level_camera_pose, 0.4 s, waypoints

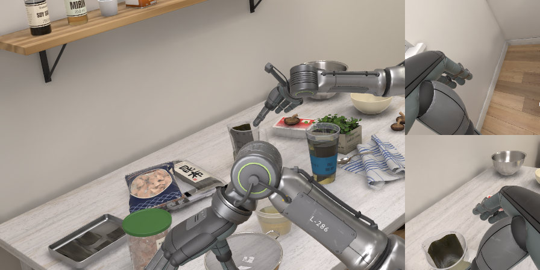R 109 748 1897, -61 74 27, 37 -3 93, 114, tips 18 -13 147, 25 124 148, 4 124 149, -15 125 145, -33 123 122. L -76 667 930, 0 100 0, 100 0 -2, 114, tips 18 13 147, 25 -124 148, 5 -124 149, -15 -125 145, -33 -123 122. Camera 935, -4 39 92, 99 10 0
R527687724439574527537497593114t500500500i500500500m500500500r500500500l500500500 L481667483500600500600500498114t500500500i500500500m500500500r500500500l500500500

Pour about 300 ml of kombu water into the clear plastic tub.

R529685724439575526537497593114
